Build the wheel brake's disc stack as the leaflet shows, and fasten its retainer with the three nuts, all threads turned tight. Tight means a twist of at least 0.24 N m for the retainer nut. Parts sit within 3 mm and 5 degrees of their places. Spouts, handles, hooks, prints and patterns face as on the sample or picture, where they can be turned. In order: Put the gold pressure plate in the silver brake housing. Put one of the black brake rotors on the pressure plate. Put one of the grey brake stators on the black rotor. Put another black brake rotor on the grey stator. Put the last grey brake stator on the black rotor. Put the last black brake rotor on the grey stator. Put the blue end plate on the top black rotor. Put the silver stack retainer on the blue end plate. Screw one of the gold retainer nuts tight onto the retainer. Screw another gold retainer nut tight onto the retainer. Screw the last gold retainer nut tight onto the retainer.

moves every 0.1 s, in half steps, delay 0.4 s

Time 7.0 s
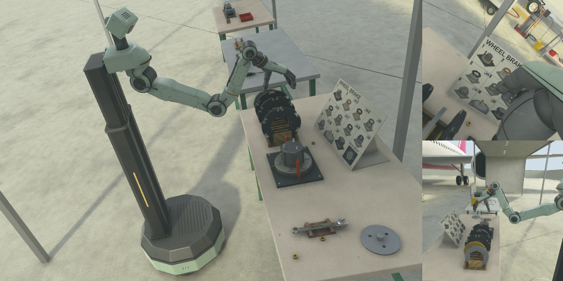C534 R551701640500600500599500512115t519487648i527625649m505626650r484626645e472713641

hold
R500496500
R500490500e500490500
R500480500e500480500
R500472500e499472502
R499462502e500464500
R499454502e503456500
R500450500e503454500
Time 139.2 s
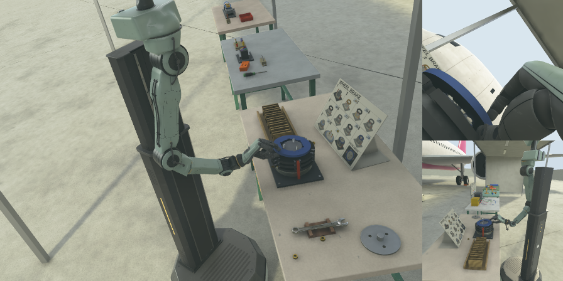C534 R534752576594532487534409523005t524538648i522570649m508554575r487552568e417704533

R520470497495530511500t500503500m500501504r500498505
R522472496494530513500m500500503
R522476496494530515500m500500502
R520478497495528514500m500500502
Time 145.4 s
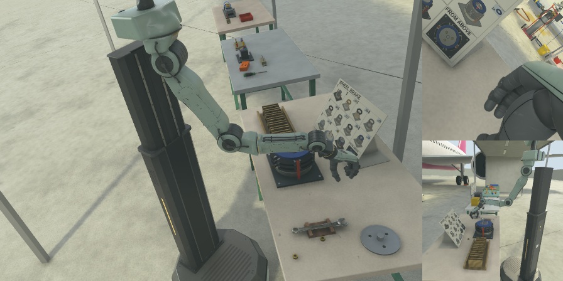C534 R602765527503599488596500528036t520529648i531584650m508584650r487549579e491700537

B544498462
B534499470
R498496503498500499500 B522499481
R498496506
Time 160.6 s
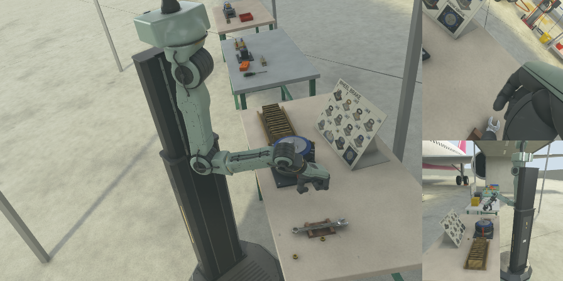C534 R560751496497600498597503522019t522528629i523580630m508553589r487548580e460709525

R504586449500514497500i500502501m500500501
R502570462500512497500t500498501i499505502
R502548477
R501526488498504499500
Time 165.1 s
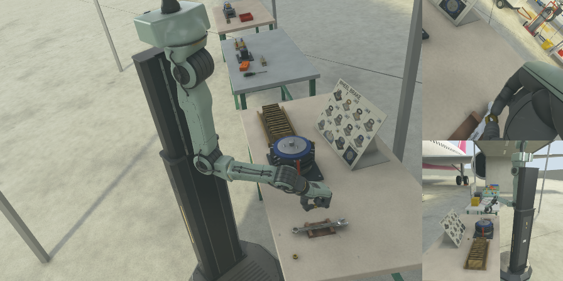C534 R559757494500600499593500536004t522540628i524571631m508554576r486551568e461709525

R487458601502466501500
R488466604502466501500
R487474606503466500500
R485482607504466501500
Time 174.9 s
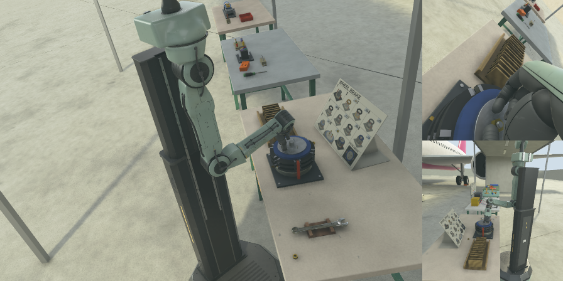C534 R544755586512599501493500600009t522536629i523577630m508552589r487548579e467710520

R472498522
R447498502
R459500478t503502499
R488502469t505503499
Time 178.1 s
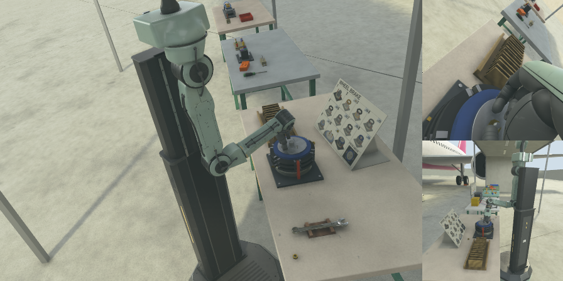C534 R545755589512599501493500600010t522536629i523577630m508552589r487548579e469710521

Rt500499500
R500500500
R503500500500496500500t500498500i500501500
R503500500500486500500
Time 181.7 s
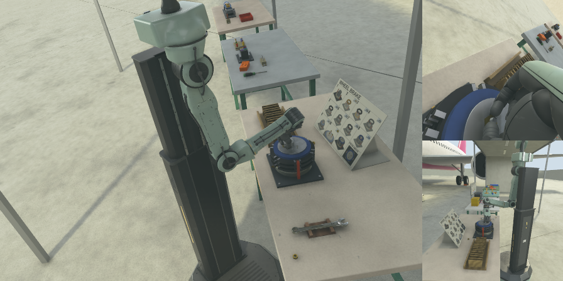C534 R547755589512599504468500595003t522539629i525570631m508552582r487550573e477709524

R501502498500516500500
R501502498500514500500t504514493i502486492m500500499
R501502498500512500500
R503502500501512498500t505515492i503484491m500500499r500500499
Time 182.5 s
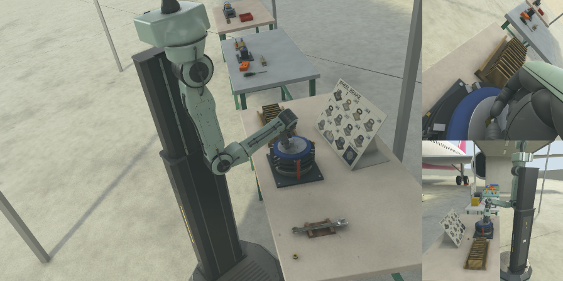C534 R546755589512599501490500600004t519539629i524570631m508553580r487550571e471710522

R504502498500514500500
R504502498500514500500t508519490i503482490m500501499
R502502497500514500500
R502502497501514498500t508521489i502481489r500500499
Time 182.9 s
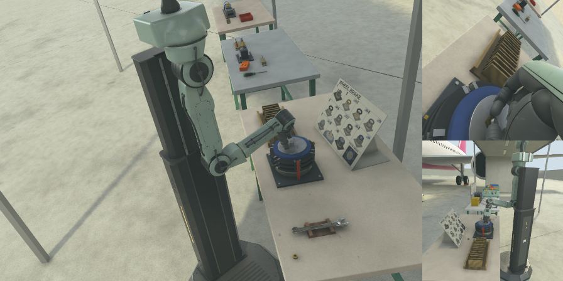C534 R546755589512599500500500600004t518539629i525570631m508553579r487550570e468710521

R504502498500514500500
R501502498500512500500i504480487m500500499
R500502497500512500500t505521488i504479487r500501499
R500502497500514500500
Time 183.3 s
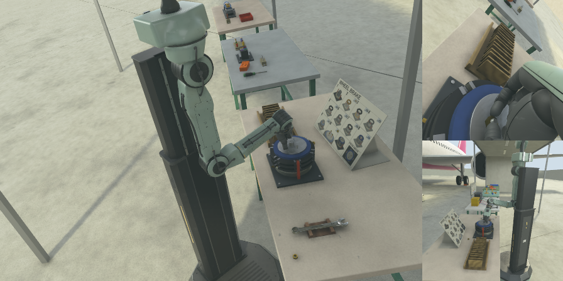C534 R547755588512599499509500600003t521539629i524570631m508554578r487551569e466710520

R500502497500514500500
R501502498500512500500
R501502498500512500500
hold
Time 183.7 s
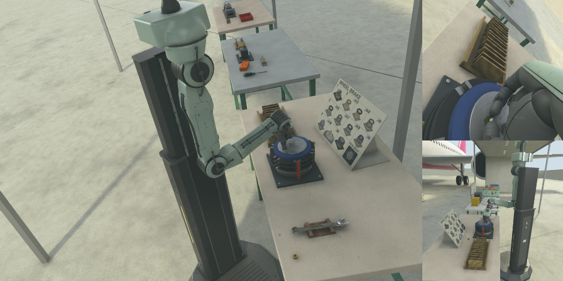C534 R547755588512599498518500598003t522539629i524570632m508554577r487552568e465710519

R501502498500504500500
hold
hold
R502502497500506500500
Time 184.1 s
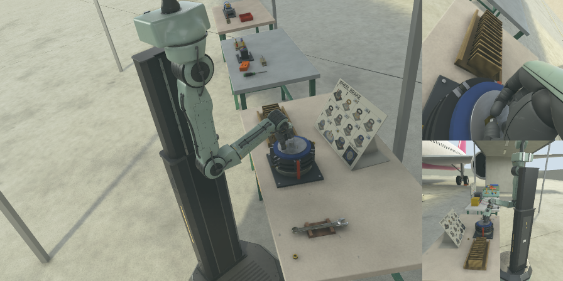C534 R547755588512599497524500597003t521539629i524570632m508554577r487552568e463710518

R502502497500510500500
R502502497501512498500
R502502497501514498500
R502502497500514500500
R502502497500514500500
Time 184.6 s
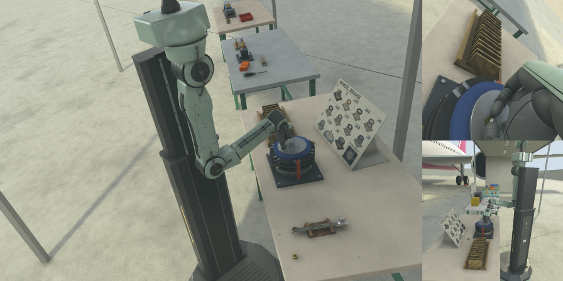C534 R547755588511599496526500596003t521539629i524570632m508554577r487552568e463709518

R502502497500514500500
R502502497500514500500
R502502497500514500500
R502502497500514500500
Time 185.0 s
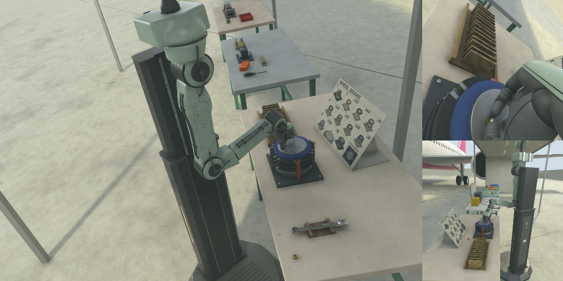C534 R547755588511599496534500594003t521539629i524570632m508554577r487552568e461709517

R503502495500514500500t508522487m500500499r500500499
R503502495500514500500
R503502495501514498500
R503502495501514498500
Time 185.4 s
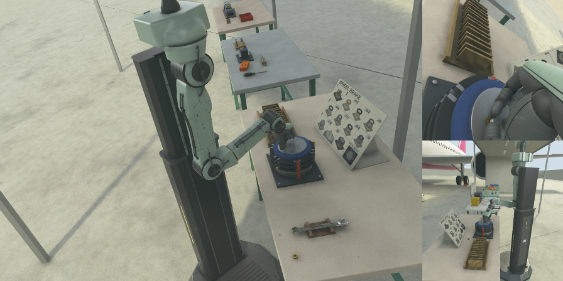C534 R547755588511599495543500590004t520539629i524570632m508554577r487552568e460709516

R503502495500514500500
R503502495500514500500
R503502495500514500500
R503502495500514500500
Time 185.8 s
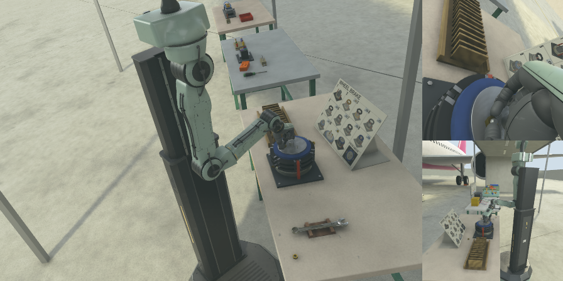C534 R547755588511599494550500587004t520539629i524570632m508554576r487552567e460709515

R503502495500514500500
R503502495500512500500
hold
hold
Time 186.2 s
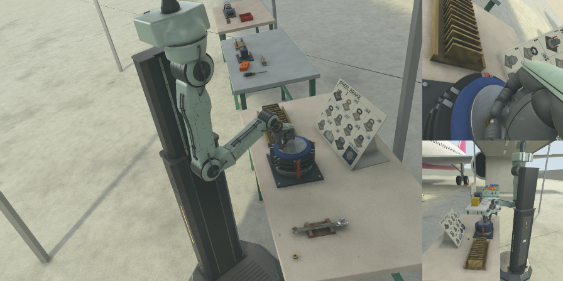C534 R547755588510599493557500582004t519539629i524570632m508554576r487552567e459709514

Rt508518491i504484491
R503500495t503506497i501494497
R501496496t499499500i498501500
R498488499500500500500t497498500
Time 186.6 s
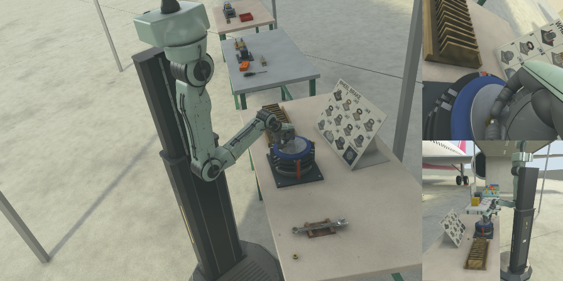C534 R547755588509599492561500579004t519538629i524570632m508554576r487552567e459709514

R501476496500494500500i497501499
R504468488500490500500t499497500m500500501r500500501
R510460468500498500500t501496500i499506500m500499506r500498505
R515454447502508501500t502493501i499508499m500500507r500498506
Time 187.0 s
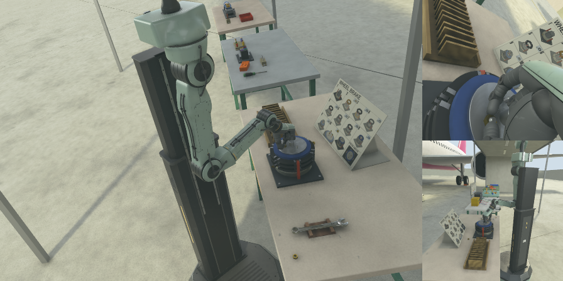C534 R547754588509599492562500579004t521539629i526571632m508554576r487552567e459709514

R520456426502520501500t502496500m500500507r500499506
R526462411500528503500t501499499m500500507r500499507
R528472402500530503500t501501499m500499506r500499506
R528480398499530502500
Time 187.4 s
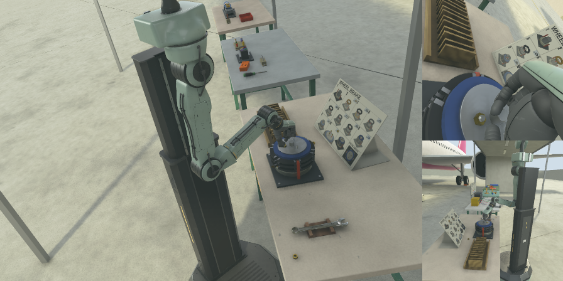C534 R549746583510599493560500580009t520535629i524574631m508553579r487551570e458709514

R529490396499530502500m500500502r500499502
R531498394499530502500
R531508394500528500500m500500501
R528514395500528500500
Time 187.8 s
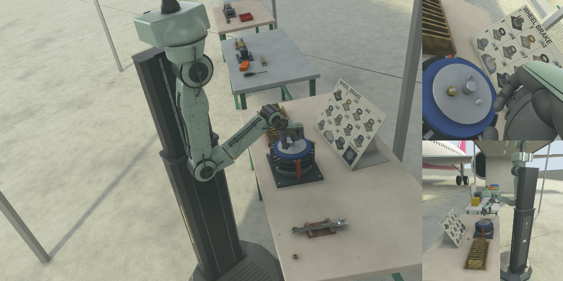C534 R554739563507600494574499567014t522533629i523579630m508553588r487549578e454709516

R527522396499528502500
R528530398499528502500
R530540401499528502500
R528548405500528500500
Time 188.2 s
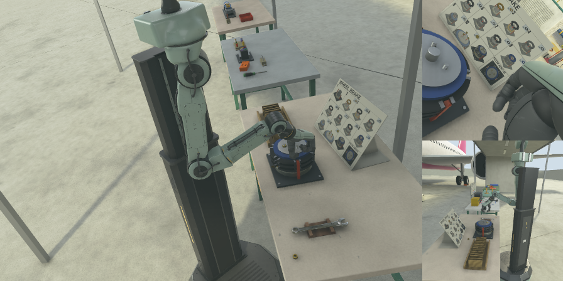C534 R560739540504600494587499550014t522533629i523580630m508553589r487548579e452708520

R525556410498528499500
R523564416498528499500
R521570425500526500500
R518572437500524500500
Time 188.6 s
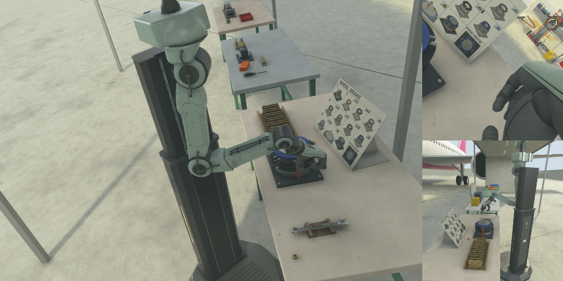C534 R565745520502600494594500533014t522533629i523580630m508552590r487548579e455709522

R514558456497520500500
R508538474497512500500
R504518488498506499500
R500506497
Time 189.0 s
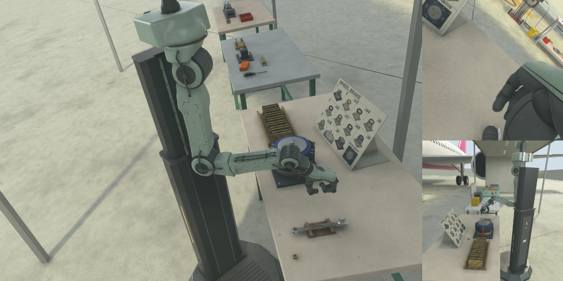C534 R570760500500600496599500511014t522533629i523580630m508552590r487548579e460709523

hold
hold
B500500499
B500500492
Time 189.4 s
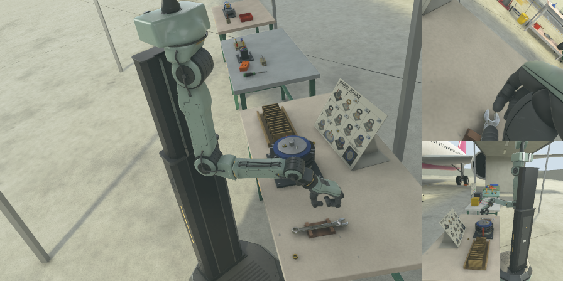C534 R572767495500600496600501503014t522533629i523580630m508552590r487548579e461709523

B500500479
R500500497 B500500465
B500500454
B500500448
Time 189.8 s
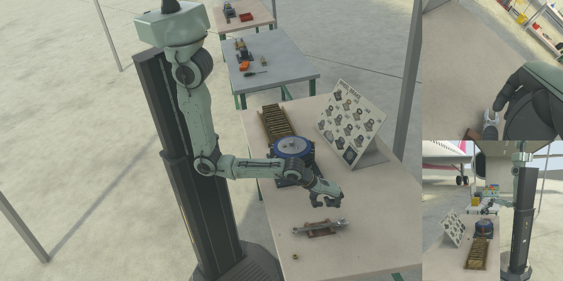C534 R571767495500600495600501503014t522533629i523580630m508552590r487548579e461709523

B499500448
B499500452
B499500459
B500500471
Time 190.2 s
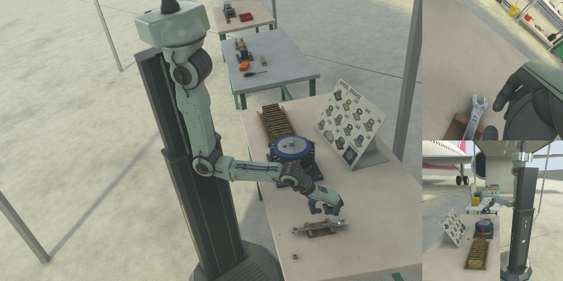C534 R566767482499600495600500491014t522533629i523580630m508552590r487548579e460709522

B499500486
R502500501 B496500497
B488500501
B478500499
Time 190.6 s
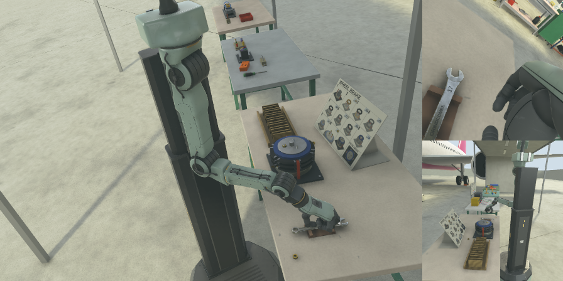C534 R557767467499600495598500478014t522533629i523580630m508552590r487548579e458709522

B469500494
B460501491
B453501491
B447501493
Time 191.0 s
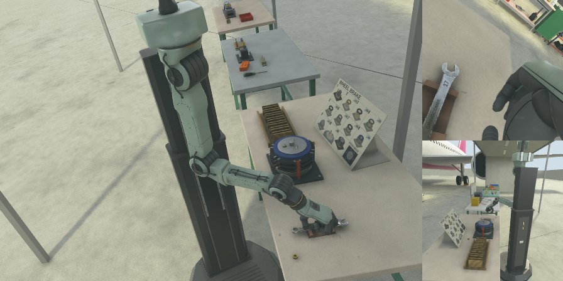C534 R557767468498600496597501478014t522533629i523580630m508552590r487548579e457709524

B444501494
B442502494
R499500502 B442502495
B443502498
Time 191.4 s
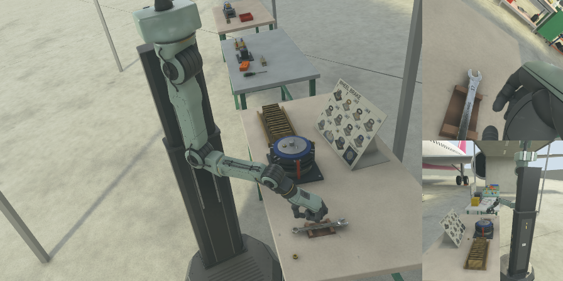C534 R549767487498600496597501477014t522533629i523580630m508552590r487548579e449709545

B446501500
B452501500
B459501500
B467501500
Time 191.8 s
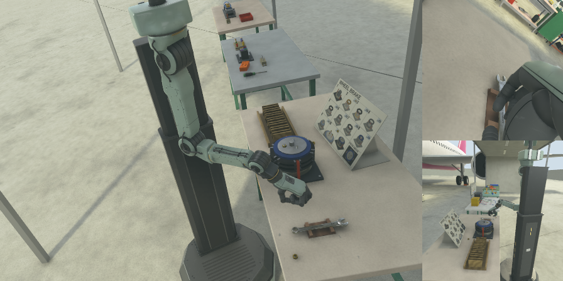C534 R539767510498600495597500476014t522533629i523580630m508552590r487548579e439709569

B475501502
B485501502
hold
hold
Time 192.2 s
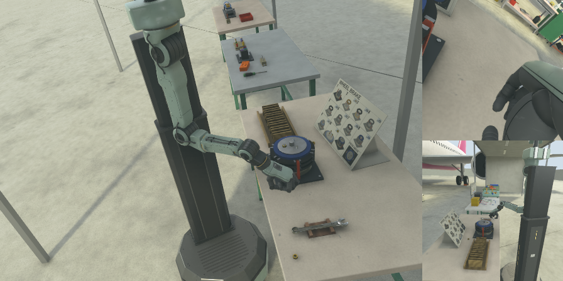C534 R532767529498600495597500476014t522533629i523580630m508552590r487548579e433709587

hold
hold
hold
R499496492500504500500 B500500500
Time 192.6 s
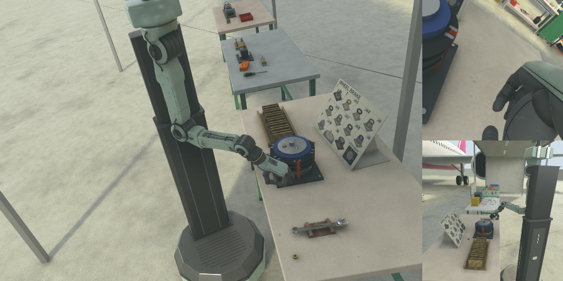C534 R530767535499600495597500476014t522533629i523580630m508552590r487548579e432709590

R500496473500512500500
R502498445502520501500
R503500423502526501500
R502502411503528500500
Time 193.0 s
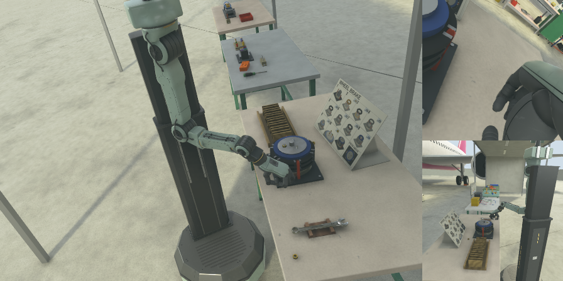C534 R531767534498600495597500476014t522533629i523580630m508552590r487548579e432709590

R500508407503528500500
R499512404500526500500
R500516402497524500500
R500520402500524500500
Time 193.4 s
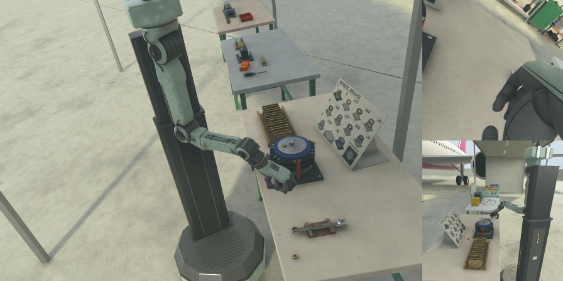C534 R531767521498600497592501461014t522533629i523580630m508552590r487548579e438710585

R500522402500524500500
R499524404498522499500
R501524405498522499500
R501526405498524499500
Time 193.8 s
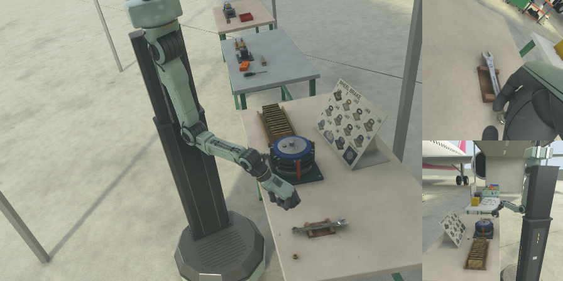C534 R531770500498600499583502444014t522533629i523580630m508552590r487548579e447709575

R501526405498524499500
R500526410497524498500
R502524418497524498500
R501518440498520499500
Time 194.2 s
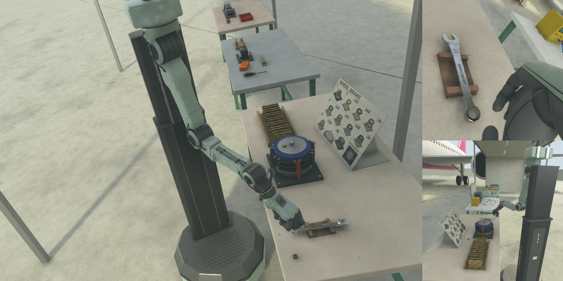C534 R531775478498600501571502430014t522533629i523580630m508552590r487548579e456705561

R500510461498514499500
R500506483
hold
hold
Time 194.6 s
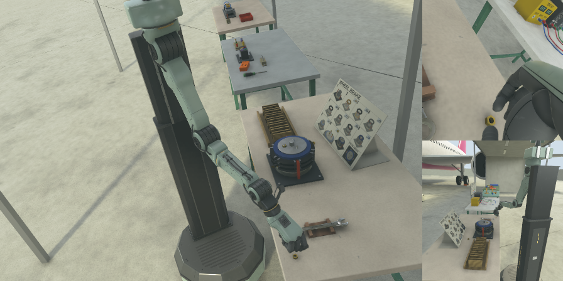C534 R530781459500600501558501418014t522533629i523580630m508552590r487548579e463699548

hold
R500510500
R500520500
R502528501
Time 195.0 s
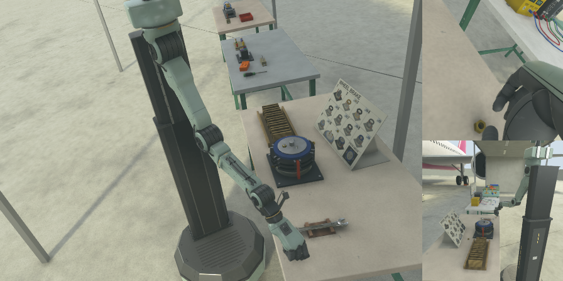C534 R530782456500600501554500416014t522533629i523580630m508552590r487548579e464698546

R502530501
R500526500
R500518500
R500512500
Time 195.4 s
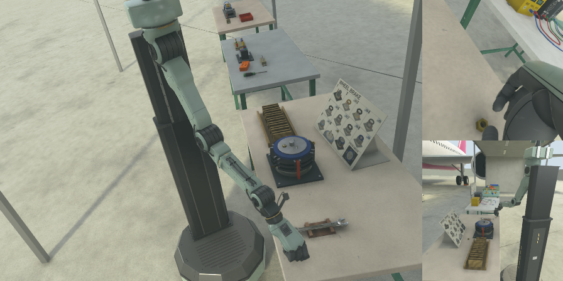C534 R530785456500600500554500416014t522533629i523580630m508552590r487548579e465697545

R500508500
hold
hold
Rt500502500i500499500
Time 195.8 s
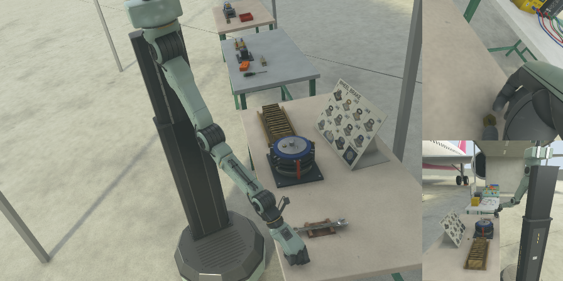C534 R531790456500600500554500416014t522533629i523580630m508552590r487548579e467695542

Rt500505500i500496500
hold
Ri500496501
Ri500496501
Rt500501500i500496501
Rt500501500i501495500
